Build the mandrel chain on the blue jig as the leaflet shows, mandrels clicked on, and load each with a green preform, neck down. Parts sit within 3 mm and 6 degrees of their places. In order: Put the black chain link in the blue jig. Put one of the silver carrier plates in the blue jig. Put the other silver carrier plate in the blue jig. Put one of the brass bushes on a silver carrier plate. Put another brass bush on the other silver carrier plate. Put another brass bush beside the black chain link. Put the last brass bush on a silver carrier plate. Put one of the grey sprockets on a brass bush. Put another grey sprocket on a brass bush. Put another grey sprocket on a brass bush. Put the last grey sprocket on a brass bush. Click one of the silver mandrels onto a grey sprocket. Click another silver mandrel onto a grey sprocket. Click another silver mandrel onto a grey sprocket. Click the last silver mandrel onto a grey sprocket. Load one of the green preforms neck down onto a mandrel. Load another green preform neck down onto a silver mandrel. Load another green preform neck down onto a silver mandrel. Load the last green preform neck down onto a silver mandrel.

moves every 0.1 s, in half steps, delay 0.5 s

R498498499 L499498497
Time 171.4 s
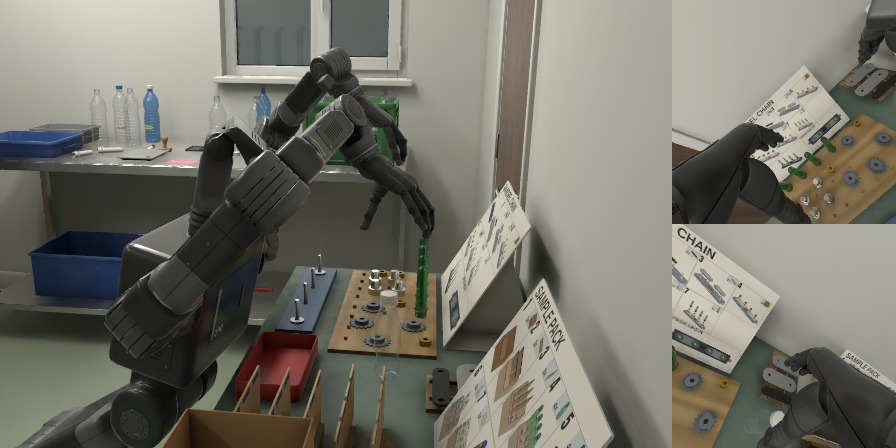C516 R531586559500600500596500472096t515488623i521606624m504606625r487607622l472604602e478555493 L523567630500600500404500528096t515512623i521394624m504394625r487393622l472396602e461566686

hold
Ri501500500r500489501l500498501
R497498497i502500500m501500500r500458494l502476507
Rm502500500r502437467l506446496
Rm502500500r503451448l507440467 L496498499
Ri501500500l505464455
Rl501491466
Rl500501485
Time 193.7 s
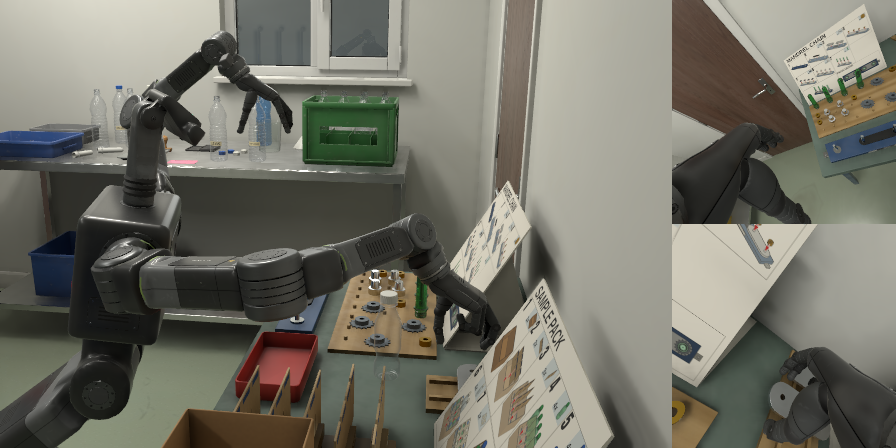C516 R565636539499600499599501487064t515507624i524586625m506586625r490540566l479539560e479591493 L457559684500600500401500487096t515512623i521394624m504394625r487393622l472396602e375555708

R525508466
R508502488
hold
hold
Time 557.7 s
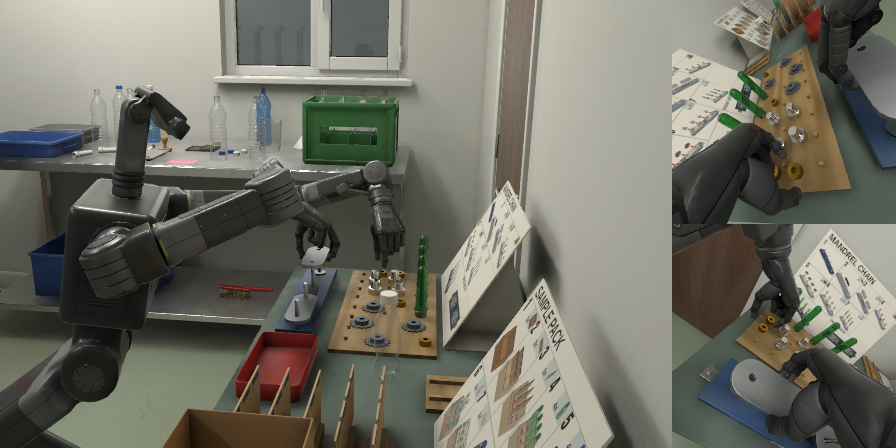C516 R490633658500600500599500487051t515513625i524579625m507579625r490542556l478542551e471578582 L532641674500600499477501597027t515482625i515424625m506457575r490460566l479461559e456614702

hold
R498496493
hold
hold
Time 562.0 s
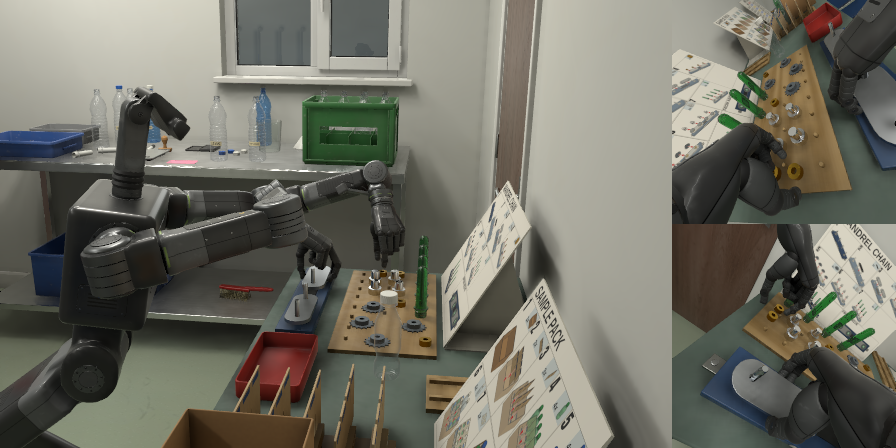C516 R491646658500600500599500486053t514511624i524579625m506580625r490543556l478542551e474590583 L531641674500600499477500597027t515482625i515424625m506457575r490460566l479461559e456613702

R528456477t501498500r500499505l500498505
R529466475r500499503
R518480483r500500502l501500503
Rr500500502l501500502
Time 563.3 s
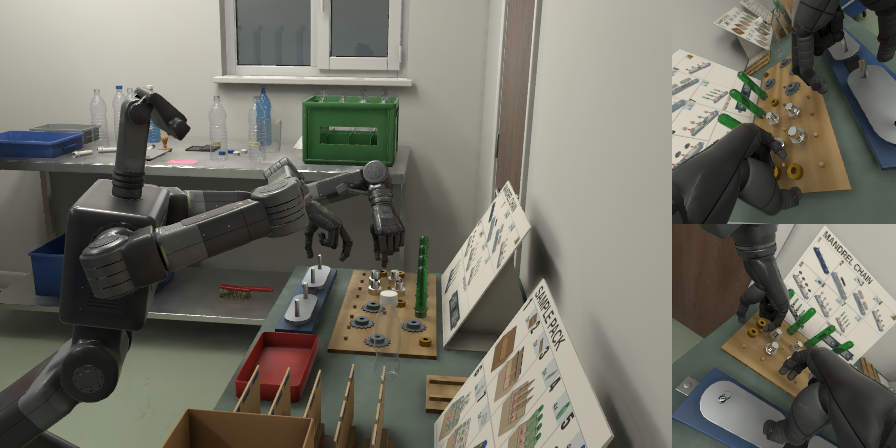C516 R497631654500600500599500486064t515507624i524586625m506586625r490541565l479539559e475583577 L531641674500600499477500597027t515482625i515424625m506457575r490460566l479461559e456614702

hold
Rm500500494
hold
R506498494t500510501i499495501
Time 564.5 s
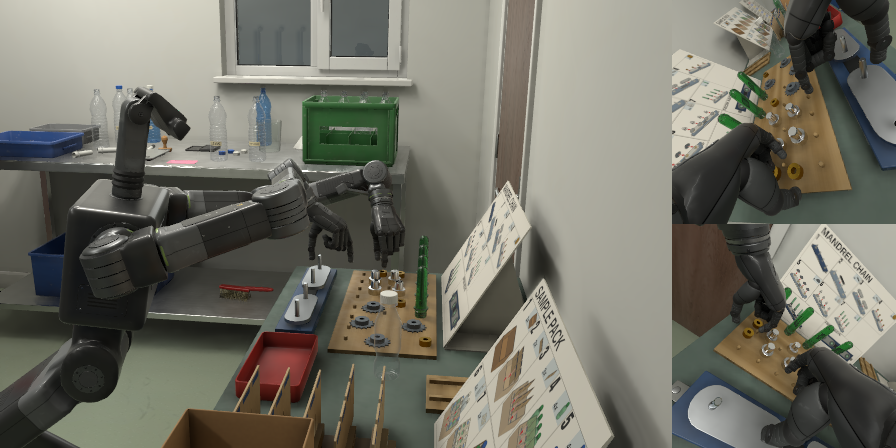C516 R502632650500600500599500484049t515504624i515592626m506544574r490540566l479539559e476583573 L531641674500600499477500597027t515482625i515424625m506457575r490460566l479461559e456614702

R558508455500506500500t500505499i500495499m500500499r500500499
R558508453500506500500t500501500i500498500m500499500r500500499
R558508455501506498500t500503500i500496500m500499500
R558510455501508498500t500499500i500501500m500500501r500500501
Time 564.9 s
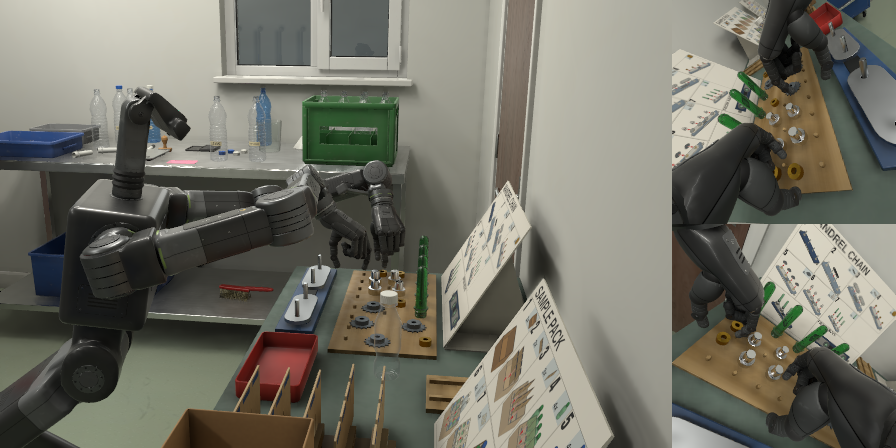C516 R514634641500600500598500480030t515516624i515578625m506544574r490540566l479539559e478585567 L532641674500600499477500597027t515482625i515424625m506457575r490460566l479461559e456614702

R558510455501508498500
R550512459500506500500t500499500i500501500
R537516469
R523514480500502500500
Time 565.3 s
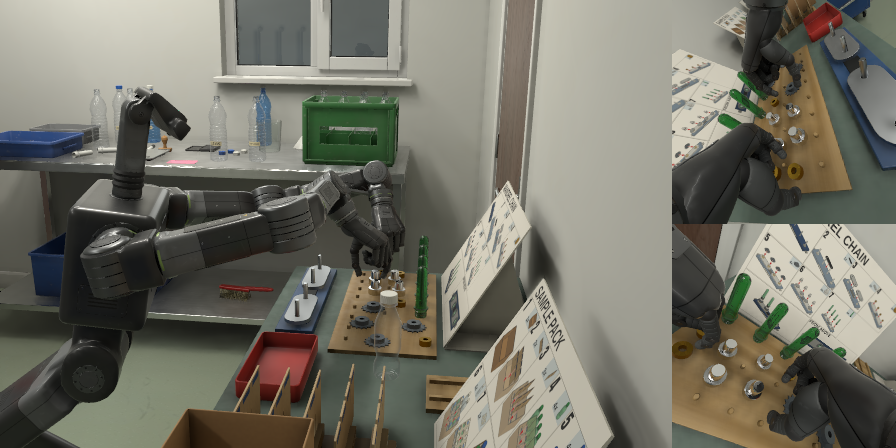C516 R526636632500600500597500475027t515518624i515576625m506543574r490540566l479539559e479587561 L532641674500600499477500597027t515482625i515424625m506457575r490460566l479461559e456614702

R509506490
hold
hold
hold
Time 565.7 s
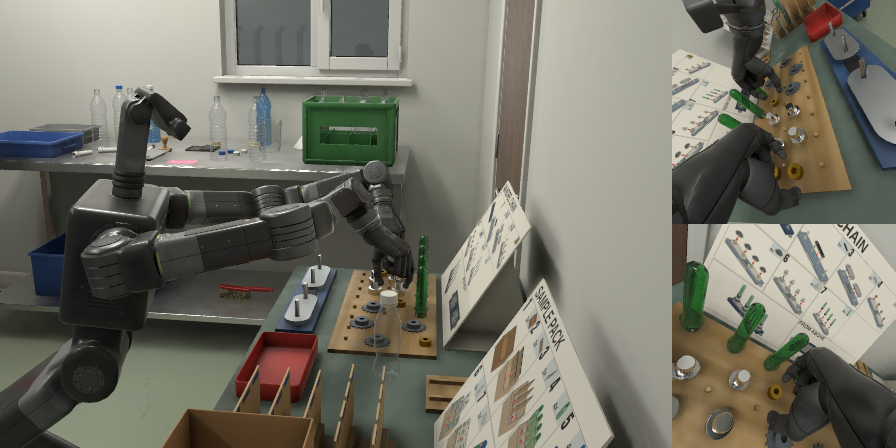C516 R537639625500600500596500471027t515518624i515576625m506543575r490540566l479539559e480589559 L532641674500600499477500597027t515482625i515424625m506457575r490460566l479461559e456614702

hold
R497512495t500505500i500495500 L503512490t500494500i500505500
R497526495 L505526485
R497532495i500495500 L504532487t500494500i500505500e503508490
R499526497t500503500i500495500 L500526494t500495500i500505500
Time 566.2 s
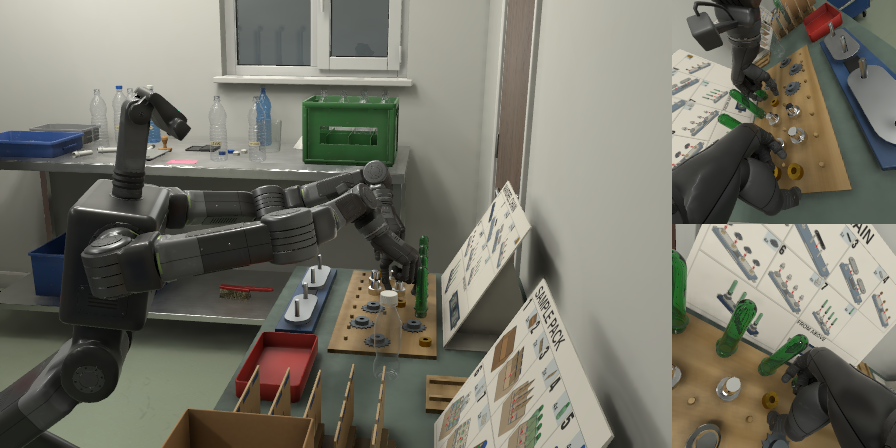C516 R540641623500600500596500470027t515518624i515576625m506543575r490540566l479539559e480590558 L531641674500600499477500597027t515482625i515424625m506457575r490460566l479461559e456614702

R496514499t500503500 L498512499501500498500t500495500i500505500
Rt500503500i500495500 Lt500495500i500505500
Rt500504500i500495500 Lt500494500i500505500
Rt500504500i500495500 Lt500494500i500505500
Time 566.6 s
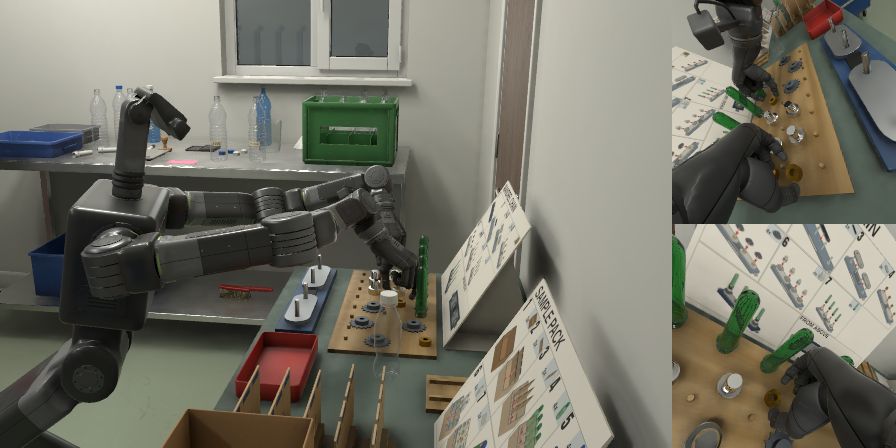C516 R540645622500600499595500470021t515522624i515572625m506543575r490540566l479539559e481593558 L533646672499600500478500597019t515477625i515429625m506457575r490460566l479461559e456615701

Rt500504500i500495500 L497498497t500498499i500502499
Rt499504500i500495500 Lt500493498i501507498m500500499r500500499
Rt500502499i500496499r500500499 Lt501488496i502512496m500500497r500500497l500500497
Rt500508498i501492497m500500497r500500497l500501499 Lt501485495i502514495l501500497
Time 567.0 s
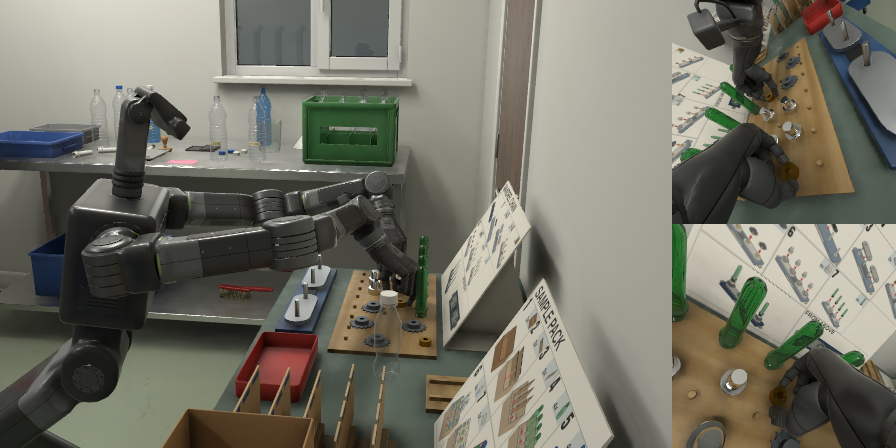C516 R540648622500600500596500470014t515526624i515566625m506543575r490540566l479539559e481594558 L533648673500600500478500597011t516471625i515434626m506457575r490460566l479461559e456616701

Rt501513496i502487495l501500497 Li502514496m500500497r500500497
R499494497t502514496m500500497r500500497l501500497 L497492497m500500497r500500497l501499498
R499478497t502515496i502488496m500500497r500500497l501501497 L497476497m500500497r500500497l500500498
R492460498m500500497r500500497l501500498 L497458497m500500497r500500497l500500498
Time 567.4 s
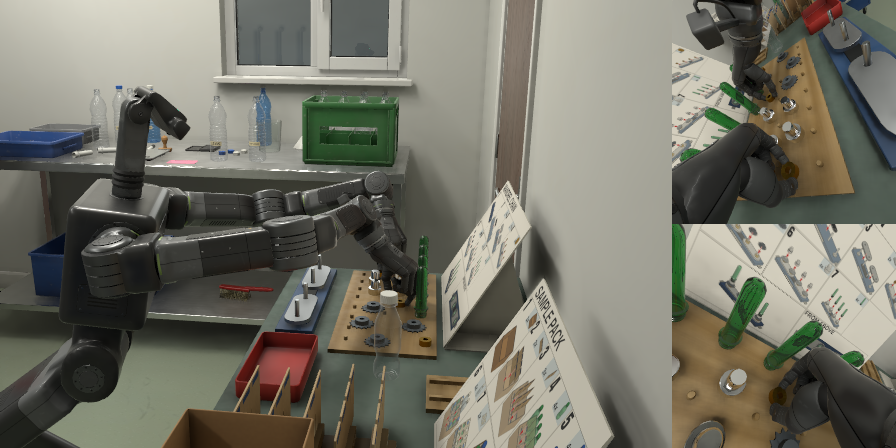C516 R540647622500600500595500470011t515528624i515563626m506543575r490540566l479539559e481594558 L533648672500600500478500597009t516470625i516436625m506457573r490460565l479461558e456616701

R463456497501490498500m500500497r500500497l500500498 L487444496500492500500i502515495m500500497r500500497l500500498
R432462496501482498500m500500497r500500497l500500498 L474440496500482500500
R410466493500476500500 L451450497500476500500m500500497r499499498l500499498
R402466493499474502500m500500497r500501498l500501498 L432464496500474500500
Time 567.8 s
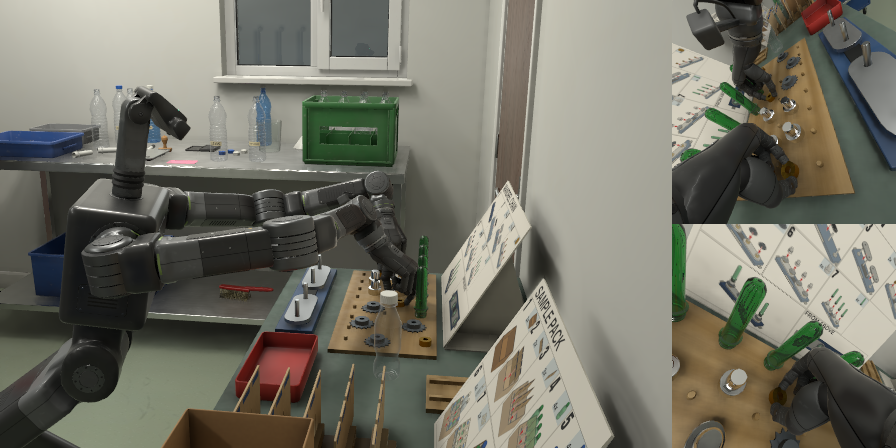C516 R540646622500600500595500470009t515528624i515562625m506544571r490540562l479539556e481593558 L533646672500600500478500597008t516469624i516436625m506456569r491460561l479460555e456615701

R399466494499472502500 L420478496500472500500e440526572
R399464494500472500500m500500497r499501498 L418484494500472500500i502514496m500499498r500499499l500499499e438520567
R399464494502472501500 L416488493499472502500
R399464494499474502500m500501498r500501499l500501499 L416486493499474502500
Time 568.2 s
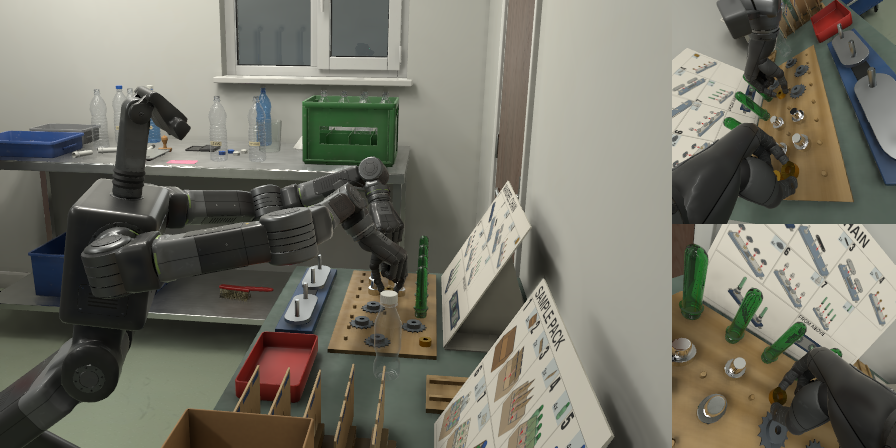C516 R531639622501600500598499478009t515529624i516562625m506544567r490540559l479540554e480589553 L529637672500600500470500595008t516469624i516436625m507456566r491460558l479460553e454614704

R398470492499474502500 L416488493500474500500r500498499
R401478495499474502500 L420490494500474500500
R420504494499478502500r499501499 L433498494499478502500
R445526496499484502500 L449504495499486502500
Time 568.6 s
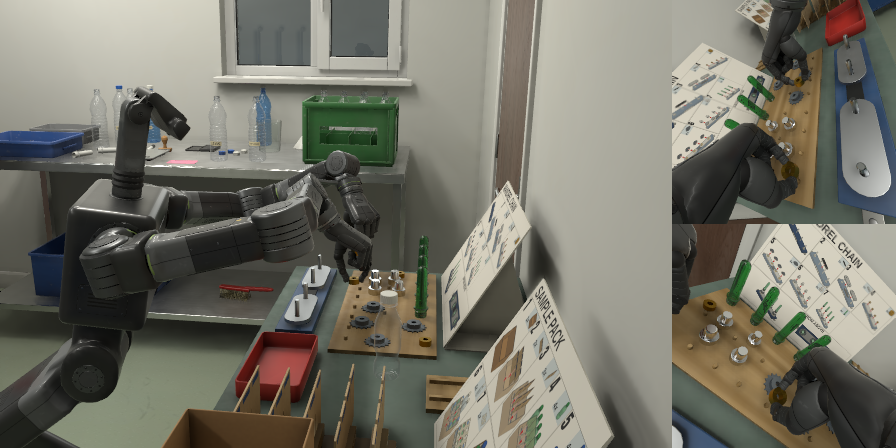C516 R511633621501600500600499498009t515529624i516562625m506544564r490541557l479541552e479584543 L514633672501600500452500588008t516469624i516436625m507456564r490459557l478459551e442619719

R471526497499490502500 L472504496500492500500
hold
L496498499499500502500
hold
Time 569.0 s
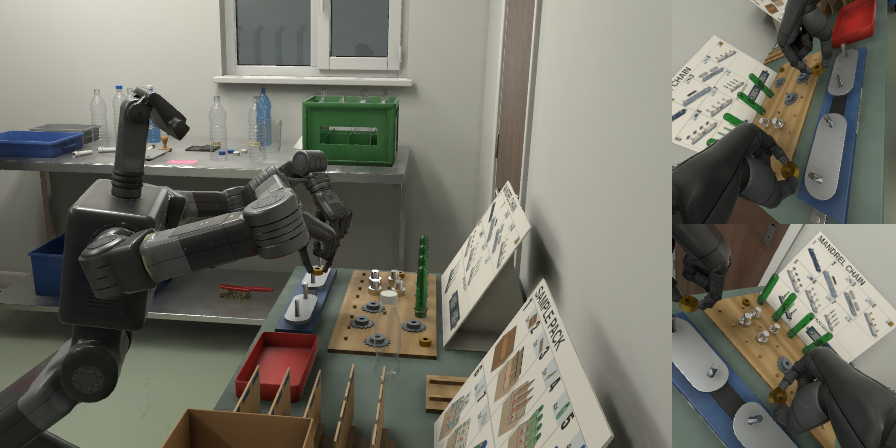C516 R491628620501600500599499516010t515529624i516562625m506545563r490542556l478542551e477580537 L497631671501600500436500577008t516469624i516436625m507455563r490457556l478459551e430620729

hold
R497500497
R499502497 L500500500
R499506497 L500502500
